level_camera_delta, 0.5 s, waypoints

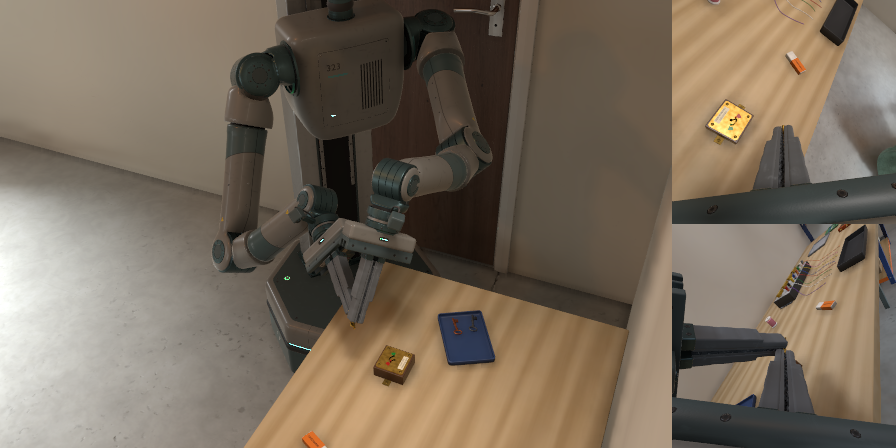R -31 926 926, 26 28 -92, -66 75 5, 1. L -23 916 894, -32 80 -51, -89 -44 -11, 3. Camera 1026, -4 62 79, 100 7 0

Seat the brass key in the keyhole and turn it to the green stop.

R499500500500500500499 L500501500500500500512
